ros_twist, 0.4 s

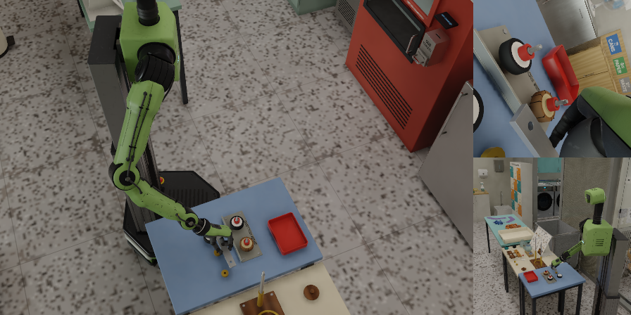R 282 -504 67, 21 -48 -85, 92 38 1, 11, tips 15 29 124, 16 65 125, 6 45 63, -10 43 56. Base. Camera 302 -1341 1882, 1 57 -82, 100 -2 0

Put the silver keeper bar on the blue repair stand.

twist: {linear: {x: -0.039, y: -0.055, z: -0.082}, angular: {x: -0.02, y: -0.04, z: -0.11}}
gripper: {position: 0.000}
thumb: {thumb_x: 0.000, thumb_y: 0.000, thumb_z: 0.000}
index: {index_x: 0.000, index_y: 0.000, index_z: 0.000}
middle: {middle_x: 0.000, middle_y: 0.000, middle_z: 0.000}
ring: {ring_x: 0.000, ring_y: 0.000, ring_z: 0.000}
cmd_vel: {linear: {x: 0.000, y: 0.000}, angular: {z: 0.000}}
